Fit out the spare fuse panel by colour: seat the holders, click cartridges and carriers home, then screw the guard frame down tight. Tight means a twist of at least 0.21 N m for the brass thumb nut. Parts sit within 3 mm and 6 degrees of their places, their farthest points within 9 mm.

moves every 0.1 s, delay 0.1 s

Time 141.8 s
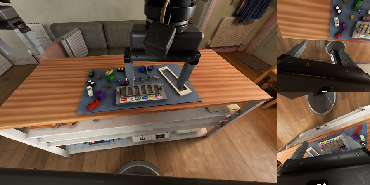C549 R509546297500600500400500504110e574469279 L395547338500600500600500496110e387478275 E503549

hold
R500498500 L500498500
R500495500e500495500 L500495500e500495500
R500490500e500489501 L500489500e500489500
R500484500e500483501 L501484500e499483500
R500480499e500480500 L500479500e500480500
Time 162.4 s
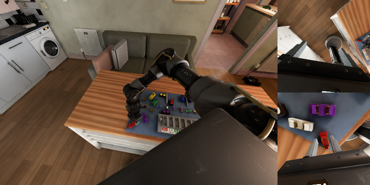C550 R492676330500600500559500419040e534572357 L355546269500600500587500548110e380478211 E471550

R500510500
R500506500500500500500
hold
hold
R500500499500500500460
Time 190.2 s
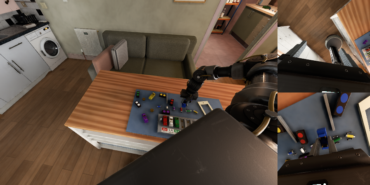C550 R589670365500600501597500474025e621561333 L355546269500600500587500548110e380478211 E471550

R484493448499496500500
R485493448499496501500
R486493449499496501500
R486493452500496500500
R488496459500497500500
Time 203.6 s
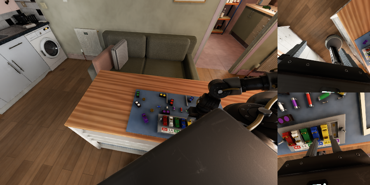C550 R584656326499600500599501490040e635555315 L355546269500600500587500548110e380478211 E471550

R451494513500491499500
R446505515500491500500
R446509514499491500500
R446510513500491500500e445516549
R447510512500491500500
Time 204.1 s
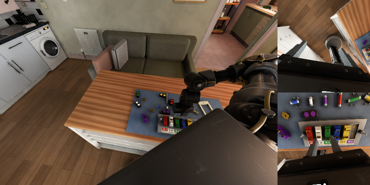C550 R558657332500600500600500506040e613564340 L355546269500600500587500548110e380478210 E471550

R447509512500491500500
R447509512500491500500
R447510513500491500500
R447510513500491500500e442505523
R449509512500491500500e443500519
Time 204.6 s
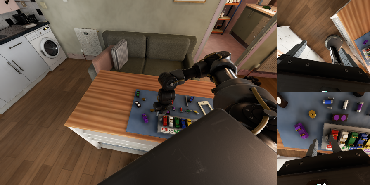C550 R531663338500600500598500522040e583570355 L355546269500600500587500548110e380478211 E471550

R450508513501491500500e446501514
R456509510500492501500e456504508
R464511508500494501500
R476511506500496500500
R487510504
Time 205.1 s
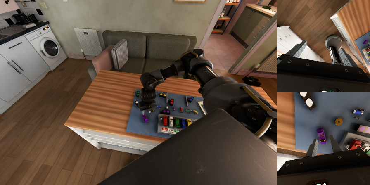C550 R511667343500600500594500533040e565571359 L355546269500600500587500548110e380478211 E471550

R495506502
R499503500
hold
hold
hold
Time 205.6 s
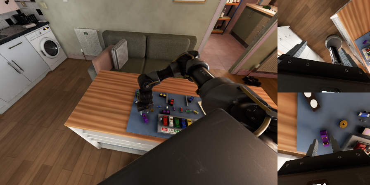C550 R509669344500600500594500534040e560573359 L355546269500600500587500548110e380478211 E471550

R501505500
R501511500
R501517500
R500519500
R500518500
R500515500
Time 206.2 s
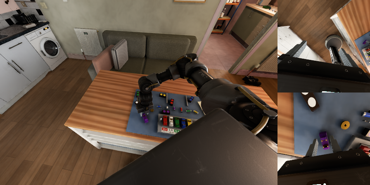C550 R509675344501600500594500534040e560577358 L355546269500600500587500548110e380478211 E471550

R500510500
R500506499
hold
hold
R500500500500500501460
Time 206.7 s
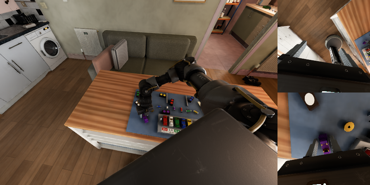C550 R509680344500600500594500534040e559580357 L355546269500600500587500548110e380478211 E471550

hold
hold
hold
hold
hold
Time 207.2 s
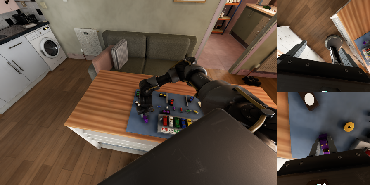C550 R509680344500600500594500534025e560580357 L355546269500600500587500548110e380478211 E471550

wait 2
R500490500
R501478500
R505465499500501500500
R513459497500503499500
R527463495500506499500
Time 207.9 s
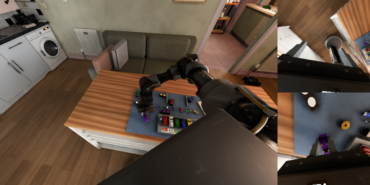C550 R510672343499600500594501534025e562576358 L355546269500600500587500548110e380478211 E471550

R541474493500508500500
R551487491500508500500e550488491
R555494490499508500500e552490486
R555497490499509500500
R555497490500509500500
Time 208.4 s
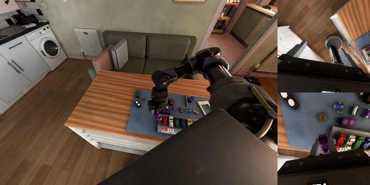C550 R530661340500600501598500522025e583567356 L355546269500600500587500548110e380478211 E471550

R553497490500508500500
R554497490500508499500
R554496490500509500500
R554496490500509500500
R555497490500509500500
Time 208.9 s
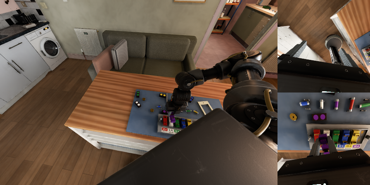C550 R561659335500600500600500504025e618562336 L355546269500600500587500548110e380478211 E471550

R554497490500509500500
R554496491500509500500
R554497490500508499500
R551504491500508499500
R546512492500507500500e520490462
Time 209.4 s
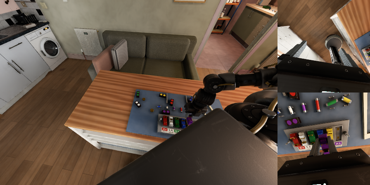C550 R586658330500600500600500491025e635555315 L355546269500600500587500548110e380478211 E471550

R531520495500504500500
R516525497
R506521499
R501514500
R499506500
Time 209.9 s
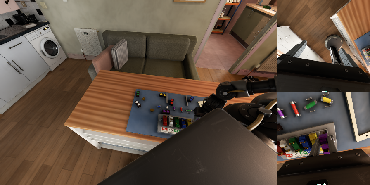C550 R600666328500600500599500484025e639553308 L355545269500600500587500548110e380478211 E471550

hold
hold
hold
R500500500
hold
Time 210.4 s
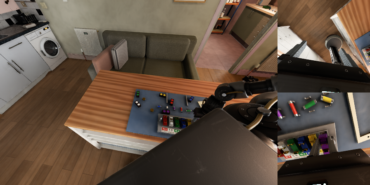C550 R600668328500600500599500484025e639553309 L355546269500600500587500548110e380478211 E471550

hold
R500505500
R500510500
R500512500
R500510500
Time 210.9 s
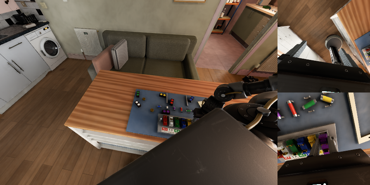C550 R600670328500600500599500484025e638554311 L355546269500600500587500548110e380478211 E471550

R500508500500501501500
R499506500
R499505499500500500500
R500505500
hold
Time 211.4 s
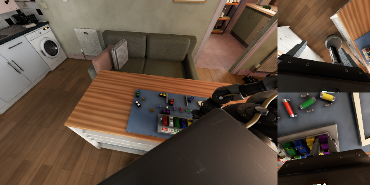C550 R600674328500600500599500484025e636556313 L355546269500600500587500548110e380478211 E471550

hold
hold
hold
R501500500
hold
hold
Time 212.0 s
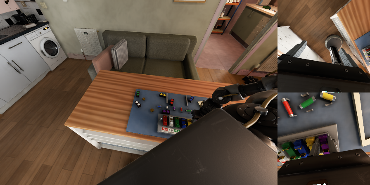C550 R600675328500600500599500484025e636556313 L355546269500600500587500548110e380478211 E471550

R500500500
hold
hold
hold
hold
R500500500500500500510
R500500500500500500507
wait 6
R500498500
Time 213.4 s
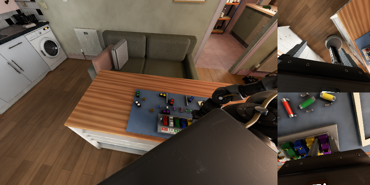C550 R600675328500600500599500484032e636556313 L355546269500600500587500548110e380478211 E471550

R500489500
R500480501
R499475501
R498475503500502500525
R497479505500509500500
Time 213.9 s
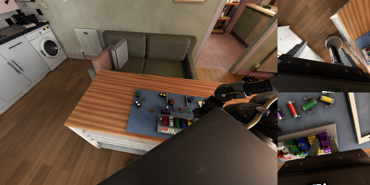C550 R599667328500600500599500484032e639552308 L355546269500600500587500548110e380478211 E471550

R496485507499516500500
R495490510499519500500
R494493513500520500500
R494497513500520500500
R493500513500520500500
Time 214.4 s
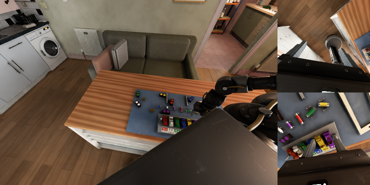C550 R598660332500600500591500459057e639552308 L355546269500600500587500548110e380478211 E471550

R493502513500520500500
R493503514500520500500
R494504514500520500500
R494505513500519500500
R494505513500519500500
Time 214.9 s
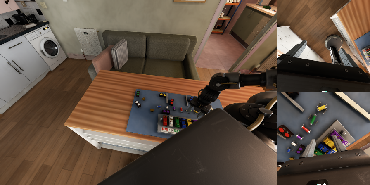C550 R594661339500600500571500429057e636554314 L355546269500600500587500548110e380478211 E471550

R493504513500520500500
R493504513500520500500
R493505513500520500500
R494505513500520500500
R494505513500520500500
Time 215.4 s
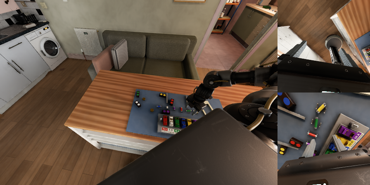C550 R591664346500600500542500409057e632557320 L355546269500600500587500548110e380478211 E471550

R494505512500519500500
R494505512500519500500
R493505513500520500500
R494506513500520500500
R494507512500520500500e490503512
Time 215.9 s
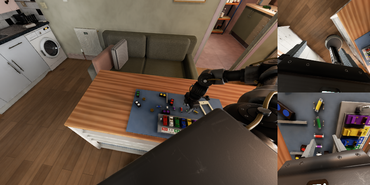C550 R588666353500600500508500400057e628560325 L355546269500600500587500548110e380478211 E471550

R495508511500518500500
R495509509500511500500
R498509505
R499505502
hold
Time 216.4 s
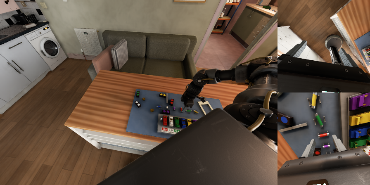C550 R585671357500600499483499401057e624562330 L355546269500600500587500548110e380478211 E471550

hold
R500500500
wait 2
R500501500
R500506500
R500512500
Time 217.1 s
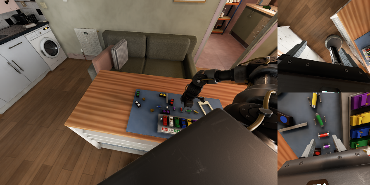C550 R585672358500600500484500401057e623563331 L355546269500600500587500548110e380478211 E471550

R500516500
R500516500
R500512500
R500507499
R500503500
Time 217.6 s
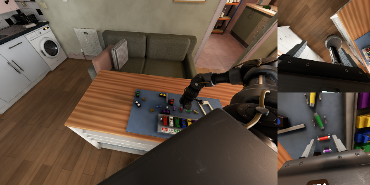C550 R585679358500600500484499401057e621566332 L355546269500600500587500548110e380478211 E471550

hold
hold
R500500500500500500460
R500500500500500500460
R500500500500500500460
R500500499501500500460
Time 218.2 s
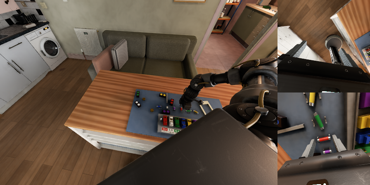C550 R585679358500600500484500401050e620566333 L355546269500600500587500548110e380478211 E471550

R500500499501500500490
R500500499500500500490
R500500500499500500490
hold
hold
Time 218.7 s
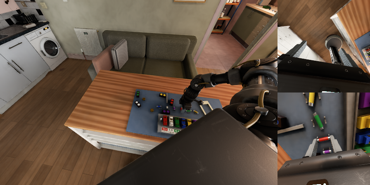C550 R585679358500600500484500401042e621566333 L355546269500600500587500548110e380478211 E471550

hold
hold
hold
R500490500
R498480498
R490470493
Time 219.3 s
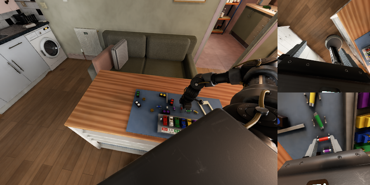C550 R585676357500600500484500401042e622564331 L355546269500600500587500548110e380478211 E471550

R479467486
R468474478
R460484473
R455491470e479505520
R455493470e473506524
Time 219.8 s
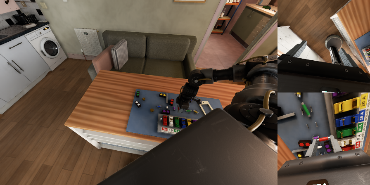C550 R571665348500600500483500401042e621562333 L355546269500600500587500548110e380478211 E471550

R456494471
R459494472500500500500
R464497475
R472500481
R482504488
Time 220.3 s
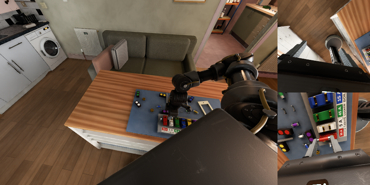C550 R549662333500600501484500401042e603568346 L355546269500600500587500548110e380478211 E471550

R491506494
R498505497
R500502499
hold
hold
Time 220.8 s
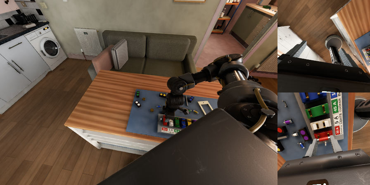C550 R546664331500600500484500401042e600570348 L355546269500600500587500548110e380478211 E471550

hold
hold
R500504500
R500509500
R500510500
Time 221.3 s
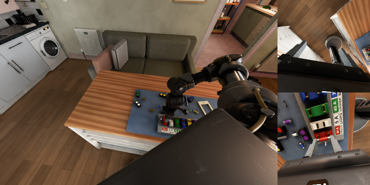C550 R547665331500600500484500401042e600570348 L355546269500600500587500548110e380478211 E471550

R500508500500499500500
R500507500
R500506500
R500506500
R500508500
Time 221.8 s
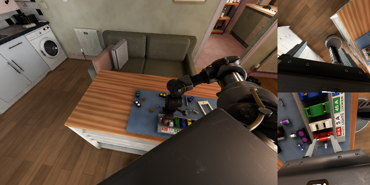C550 R547669332500600500484500401042e599573348 L355546269500600500587500548110e380478211 E471550

R500509500
R500509500
hold
R500506500
hold
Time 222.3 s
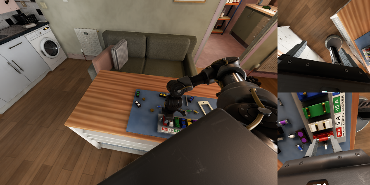C550 R547670332500600500484500401042e599573348 L355546269500600500587500548110e380478211 E471550

hold
hold
R500503500
R500501500500500500510
R500501500500500500507
hold
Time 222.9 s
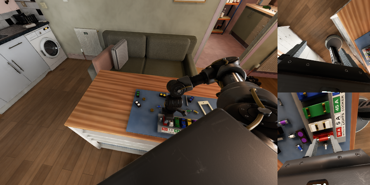C550 R546669331500600500484500401043e599573347 L355546269500600500587500548110e380478211 E471550

hold
R500499500
R500492501e499492503
R500485503500499500500
R499485506500494500500
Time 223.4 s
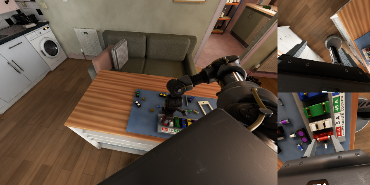C550 R546666332500600500485500401049e599571348 L355545269500600500587500548110e380478211 E471550

R498490509500488500500
R498496512500483500500
R498500513500481500500
R498502514500480500500
R498503514500479500500
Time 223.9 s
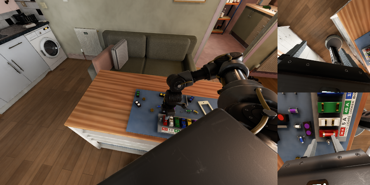C550 R546664337500600500510500400049e599569348 L355545269500600500587500548110e380478211 E471550

R498503514500480500500
R498502513500480500500
R498502513500480500500
R498502513501480500500
R498503513501480500500
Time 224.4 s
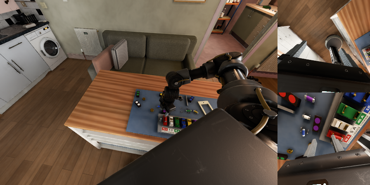C550 R544665344500600500544500410049e599568349 L355545269500600500587500548110e380478211 E471550

R497503513500480500500
R497502513500480500500e493496504
R498502514500480500500
R498502514500480500500
R498503513500480500500
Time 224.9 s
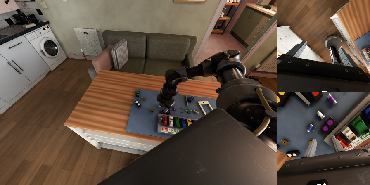C550 R543667352500600500576500435049e596567350 L355546269500600500587500548110e380478211 E471550

R498502513500481500500
R499502513500481500500
R498502513501480500500
R498503513501480500500
R498503513500480500500
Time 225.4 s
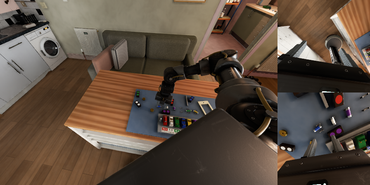C550 R542668359500600500594500465049e593567352 L355546269500600500587500548110e380478211 E471550

R498504513500480500500
R497505513500480500500
R498506512500482500500
R499507510500488500500
R499508507
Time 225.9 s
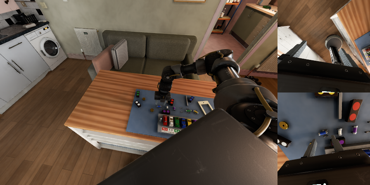C550 R541671365500600500600500496049e590568353 L355546269500600500587500548110e380478211 E471550

hold
hold
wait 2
R500500500
R500504500
R500510500
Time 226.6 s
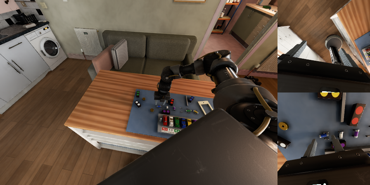C550 R541672366500600500600500496049e590569353 L355546269500600500587500548110e380478211 E471550

R500515499e495505501
R500517500
R500514500
R500510500
R500505500
